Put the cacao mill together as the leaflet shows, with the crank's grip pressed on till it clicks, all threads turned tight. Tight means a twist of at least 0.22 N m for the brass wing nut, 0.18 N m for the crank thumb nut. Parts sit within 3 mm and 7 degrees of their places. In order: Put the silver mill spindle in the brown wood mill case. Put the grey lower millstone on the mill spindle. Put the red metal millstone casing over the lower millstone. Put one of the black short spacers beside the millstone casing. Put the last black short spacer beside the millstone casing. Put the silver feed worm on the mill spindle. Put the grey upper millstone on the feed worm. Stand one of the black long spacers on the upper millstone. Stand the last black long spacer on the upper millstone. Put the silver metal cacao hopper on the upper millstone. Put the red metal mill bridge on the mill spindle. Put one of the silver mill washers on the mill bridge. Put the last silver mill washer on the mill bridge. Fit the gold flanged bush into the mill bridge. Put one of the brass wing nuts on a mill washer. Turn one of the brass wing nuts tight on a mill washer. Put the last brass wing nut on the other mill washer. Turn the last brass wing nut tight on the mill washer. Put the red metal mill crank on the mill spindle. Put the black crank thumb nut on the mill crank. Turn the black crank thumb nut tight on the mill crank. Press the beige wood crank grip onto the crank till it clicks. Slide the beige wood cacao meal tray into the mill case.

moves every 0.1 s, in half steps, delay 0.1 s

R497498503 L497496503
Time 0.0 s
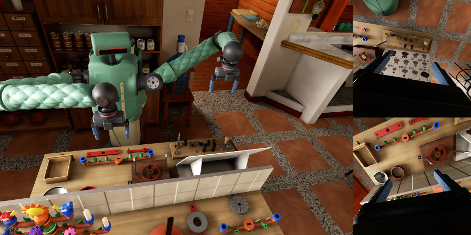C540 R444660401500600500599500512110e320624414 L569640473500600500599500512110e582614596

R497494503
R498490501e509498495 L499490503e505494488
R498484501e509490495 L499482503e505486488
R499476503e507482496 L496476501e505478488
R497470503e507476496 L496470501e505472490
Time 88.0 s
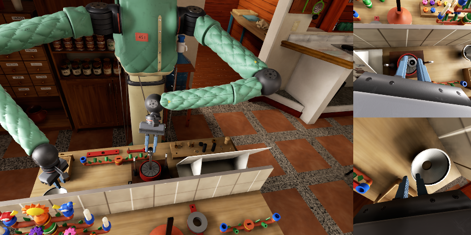C540 R381724382500600500468500405020e304592448 L483681402496582443400500507024e606605449

L503560503
L503558501
L501560502
L501562504
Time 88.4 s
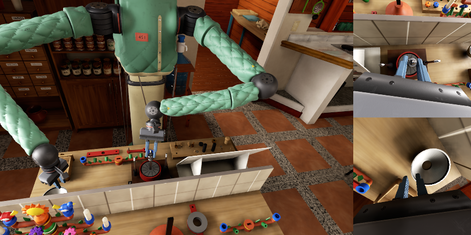C540 R381724382500600500468500405020e304592448 L483693402496582443400500507024e605613450

L501558504
L501554504
L501542504
L503526503
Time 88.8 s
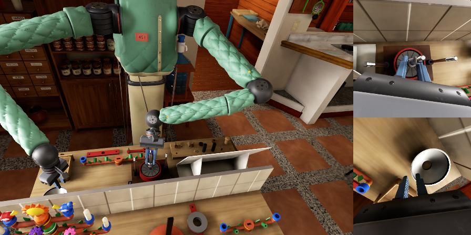C540 R381724382500600500468500405020e304592448 L483706402497582443400500506024e603620451

L503510503
hold
L501498502
hold
L501498502500500500512
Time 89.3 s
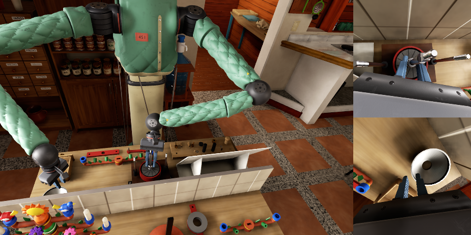C540 R381724382500600500468500405020e304592448 L483708402497582443400500506024e603621452

hold
hold
hold
hold
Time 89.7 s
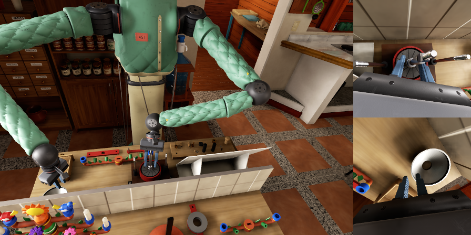C540 R381724382500600500468500405020e304592448 L483709402496582443400500506036e603621452

hold
Le489484487
Le483458472
Le475438462
Le470434459
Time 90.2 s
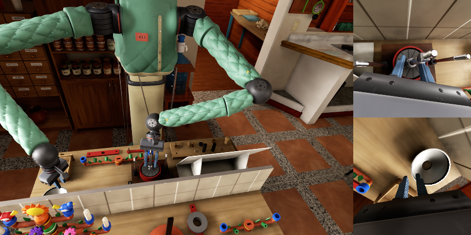C540 R381724382500600500468500405020e304591448 L483709402496582443400500507036e600614447

Le466434460
Le462430460
Le458430461
Le457432463
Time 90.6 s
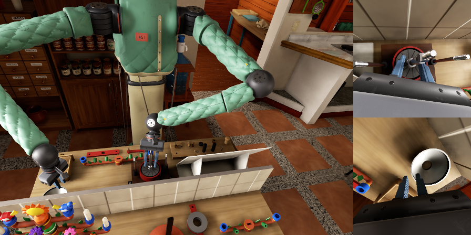C540 R381724382500600500468500405020e304592448 L483708402496582442400500507036e594599440

Le456440468
hold
Le482484489
hold
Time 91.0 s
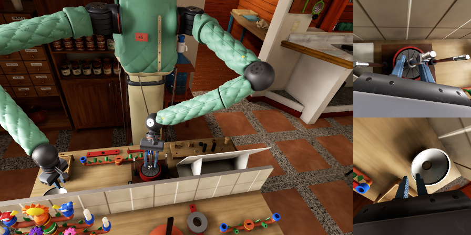C540 R381724382500600500468500405020e304592448 L483709402497582443400500506036e589591436

hold
hold
hold
L501480502
L501458502
